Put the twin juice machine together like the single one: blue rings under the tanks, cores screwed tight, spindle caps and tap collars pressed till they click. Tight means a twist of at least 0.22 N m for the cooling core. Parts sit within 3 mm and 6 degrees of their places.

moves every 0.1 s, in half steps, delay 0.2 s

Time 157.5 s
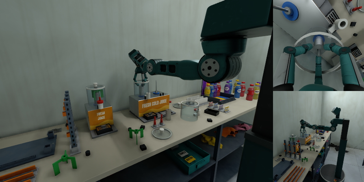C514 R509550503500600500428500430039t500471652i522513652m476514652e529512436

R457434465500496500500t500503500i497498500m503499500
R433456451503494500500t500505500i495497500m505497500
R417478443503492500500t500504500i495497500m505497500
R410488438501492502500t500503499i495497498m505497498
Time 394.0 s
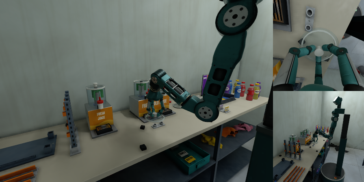C514 R524579428500600497517497402022t500482652i517510652m483510652e573555379

R445436569
R445434569
R446432568
R448432566500502500500
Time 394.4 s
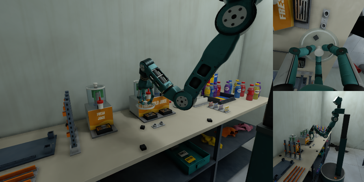C514 R511565443501600497516497401022t500482652i517510652m483510652e555547394

R451430564
R455424563501504502500
R459420561501504502500
R466416560501504502500
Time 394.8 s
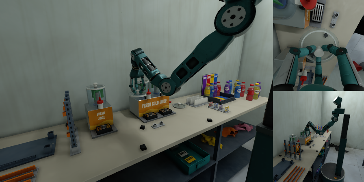C514 R499550458502600497515497401020t500483651i516509652m484509651e541533408

R477414559502506499500
R489410557502508499500
R495406555501508502500
R506404553501508502500
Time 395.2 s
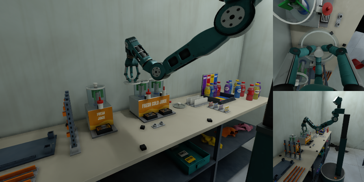C514 R492532471502600497511497401020t500483652i515509651m483510651e532514420

R517404550503510500500
R524406550503510500500
R527408547501510502500
R532408546501510502500
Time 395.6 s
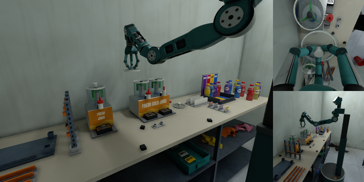C514 R493511483502600498505498400020t500483652i515509651m483510651e529494429

R537408547503510500500
R540410547503510500500
R539414546503512500500
R538432539504510502500
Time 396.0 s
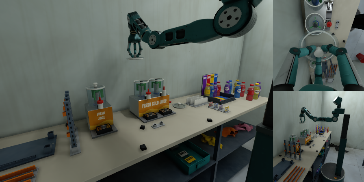C514 R500491494501600498497498400020t500483652i515509651m483510651e532473436

R534454530504508502500
R519478518
R505492506
hold
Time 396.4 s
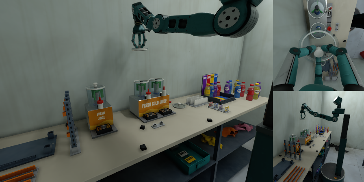C514 R508477502500600500490500401020t500483652i515509651m483510651e538454439

hold
hold
hold
hold
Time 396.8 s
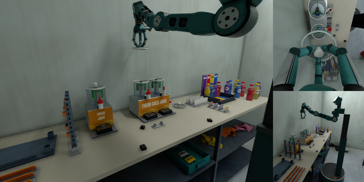C514 R509476503500600501489501401020t500483652i515509651m483510651e539453439

Ri489494495m512492494
hold
hold
R502502499
R502508499e500508500
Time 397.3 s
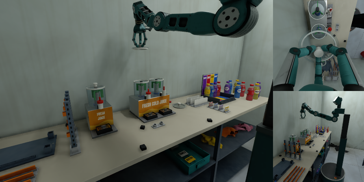C514 R509476503500600501489501401020t500483652i515509652m483510651e539453439

R502518499e500516500
R500528500e500526500
R500536500e500536500
R500546500e498546501
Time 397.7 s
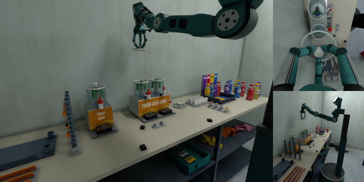C514 R509478503500600501489501401020t500483652i515509652m483510651e539455439

R500554500e498558501
R502554499e498558501
R502546499m512492494e500548500
R500544500m512492494e500542500
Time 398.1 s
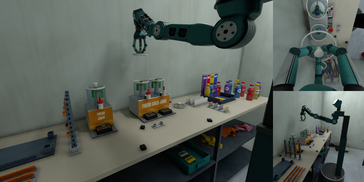C514 R509488503500600501489501401020t500483652i515509652m483510651e538466439

R499542498i489494495m512492494e500542500
R500542497i489494495m512492494e500542500
R500544500i489494495m512492494e500544500
R500546500i489494495m512491494e500546500
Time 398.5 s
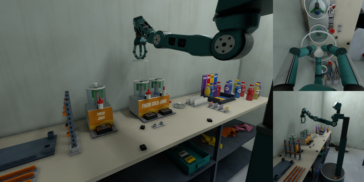C514 R509499503500600500489500401020t500483652i515509652m483510651e538477439

R500544500i489494495m512491494e500544500
R502542499i489494495m512491494e500542500
R502542499i489494495m512491494e500540500
R500544500i489494495m512491494e500542500
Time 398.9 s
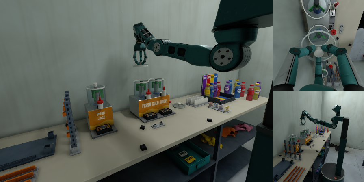C514 R509509503500600501489501401020t500483652i515509652m483510651e538487439

R500544500i489494495m512491494e500542500
R500546500i489494495m512491493e500544500
R500544500i489494495m512491493e500544500
R502542499i489495495m512491493e500542500
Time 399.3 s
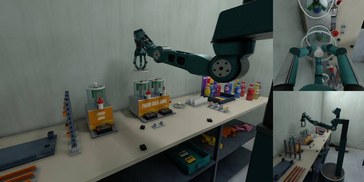C514 R509518503500600501489501401019t500483652i515509652m483510652e538496439

R502540499m512491493e500538500
R500534500m512491493e500530497
R500526500m512491493e502520496
R500516497i489495495m512491493
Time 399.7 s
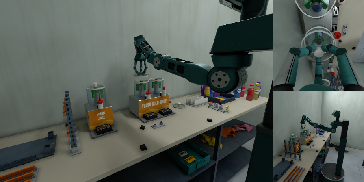C514 R509528503500600500489500401019t500483652i515509652m483510651e538506439

Ri489495495m512491493
R500502500i489495495m512491493
Ri489495495m512491493
Ri489495495m512491493
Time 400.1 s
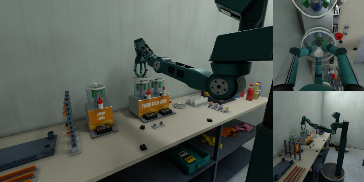C514 R509532503500600501489501401019t500483652i515509652m483510651e539510439

R500500500i489495495m512491493
Ri489495495m512491493
R502502499500502500500i489495495m512491493
R500506497i489495495m512491493
R500506497i489495495m512491493
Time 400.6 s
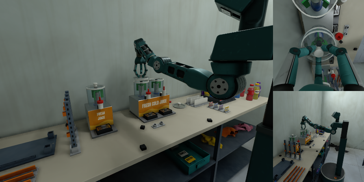C514 R509532503500600501489501401019t500483652i515509652m483510651e539510439

Ri489495495m512490493
Ri489495495m512490493
Ri489495495m512490493
R501498502498500501500t499509496i489495495m512490493
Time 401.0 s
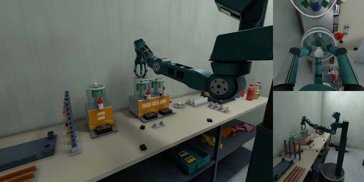C514 R509533502500600500488501401019t500483652i515509652m483510651e538512439

R502500503496500508500t499509496i489495495m512490493
R505502503494500515500t499509496i489495496m512490493
R505508503t499509496i490495496m512490493
R502512503498500504500t499509496i490495496m512490493
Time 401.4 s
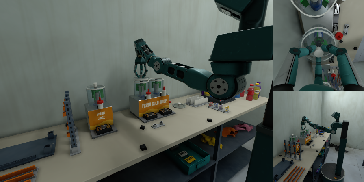C514 R509533503498600499488499401019t500483652i515509652m483510651e539511440

R500516500t499509496i490495495m512490493
R500518497t499509496i490495495m512490493
R500516500t499509496i490495496m512490493
R500512500t499509496i490495496m512490493
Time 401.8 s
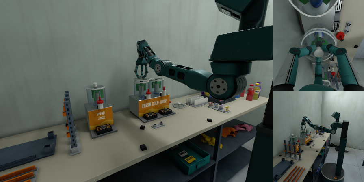C514 R510535503493600497488496401019t500483652i515509652m483510651e541515442

Rt499509496i490495496m512490493
R500504500t499509496i490495496m512490493
Rt499509496i490496496m512490493
Rt499509496i490496496m512490493
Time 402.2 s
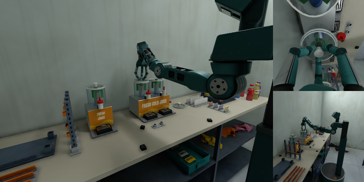C514 R510538503493600497488497401019t500483652i515509652m483510652e540518442

Rt499507497i492497497m509492495
Rt500502499i497499499m503497498
Rt500499500i501500500m499500500
Rt500498500i501501500
Rt500498500i502501500m499501500
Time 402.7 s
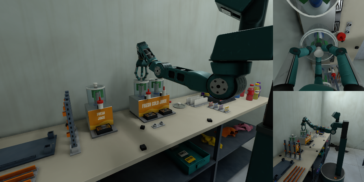C514 R510538503493600497488497401020t500483652i515509652m483510652e540518442

Rt500497500i503502500m499501499
Rt500494500i507504500m496503499
Rt500492501i508504501m494503500
Rt500494501i505503501m496503501
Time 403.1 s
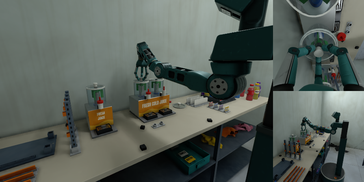C514 R510538503493600497488496401025t500480652i517510652m480511652e540518442

Rm499501501
hold
hold
R501472502
R503446508503496500500t500497500i502501500m498501500
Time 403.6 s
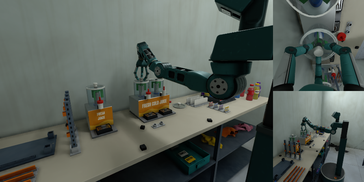C514 R510538503493600497488496401039t500473653i524514653m476514653e540518442

R511438527510486500500t500493500i506503500m494503500
R517448545516480498500
R517464548517480499500
R510480538513484500500
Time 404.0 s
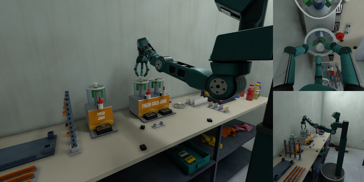C514 R511529506493600500493499400043t500470653i526515653m474515653e543507441

R503492523
R499494506503498500500
hold
R498500501
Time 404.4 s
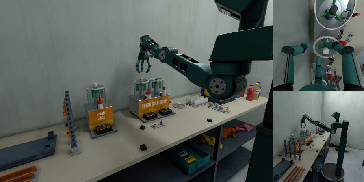C514 R513524514494599508504508400052t500466653i530517653m471517653e547495439

hold
hold
hold
R500500500
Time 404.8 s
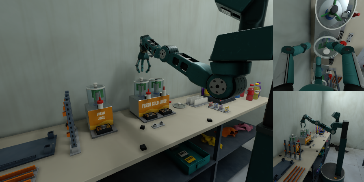C514 R513524514493599508505509400052t500466653i530517653m471517653e547495439

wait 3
B500500503
B499500509
B498500517
R499500498 B497500525
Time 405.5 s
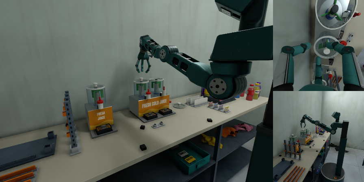C514 R513524514493599508505509400052t500466653i530517653m471517653e547495439

R496500498 B496500531
Re499506498 B495500537
B494500543
R499500498 B493500549
